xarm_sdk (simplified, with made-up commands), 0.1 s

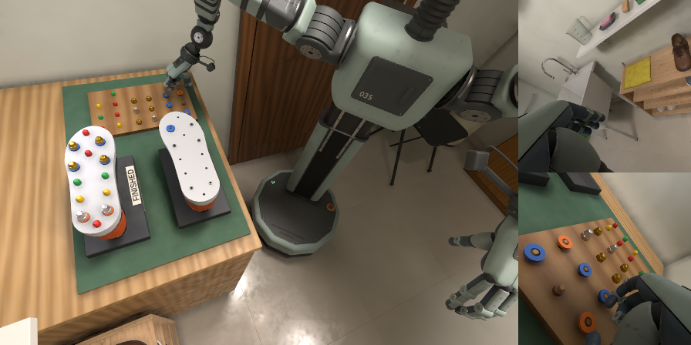R 128 -622 52, 1 0 -100, 77 -64 0, 20, tips 13 17 91, 14 62 92, 5 36 62, -8 34 55. L 546 135 379, 0 0 -100, -100 0 0, 81, tips 13 10 103, 18 -89 104, 3 -89 105, -11 -90 102. Base. Camera 750 -158 737, -53 -8 -84, -38 91 15
right.set_servo_cartesian([127.7, -621.6, 52.1, 179.8, -0.2, 50.2])
right.set_gripper_position(209)
right.move_thumb(13.4, 16.5, 90.6)
right.move_index(14.0, 62.0, 91.8)
right.move_middle(5.3, 36.1, 61.7)
right.move_ring(-8.3, 33.8, 55.3)
left.set_servo_cartesian([545.5, 135.2, 379.4, 179.9, 0.0, -90.0])
left.set_gripper_position(850)
left.move_thumb(12.6, 10.3, 103.3)
left.move_index(17.8, -89.0, 104.3)
left.move_middle(3.3, -89.5, 105.3)
left.move_ring(-10.6, -90.1, 102.1)
base.move(0.0, 0.0, 0.0)

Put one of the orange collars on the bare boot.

right.set_servo_cartesian([128.4, -621.5, 42.2, 179.8, -0.2, 50.2])
right.set_gripper_position(214)
right.move_thumb(13.4, 15.9, 90.6)
right.move_index(13.9, 62.0, 91.8)
right.move_middle(5.4, 36.1, 61.8)
right.move_ring(-8.3, 33.4, 54.8)
left.set_servo_cartesian([545.5, 135.1, 379.5, 179.9, 0.0, -90.0])
